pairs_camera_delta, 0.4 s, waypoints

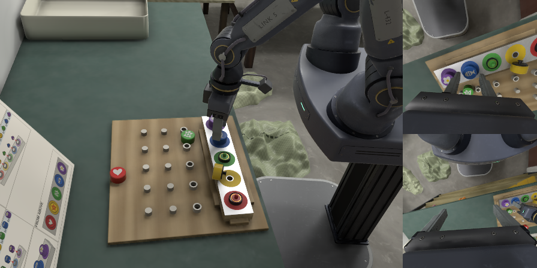R 168 -370 978, -7 74 67, -2 67 -74, 110. L 44 -14 922, -7 74 67, -28 63 -72, 44. Base. Camera 679, 7 -74 -67

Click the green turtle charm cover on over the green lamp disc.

R: position x=-1 y=+0 z=+0 rotation rx=+0.1 ry=+0.0 rz=+0.0 | L: position x=-62 y=-7 z=+18 rotation rx=-1.1 ry=+11.6 rz=+10.3 | base forward=+0 left=+0 turn_left=+0.0
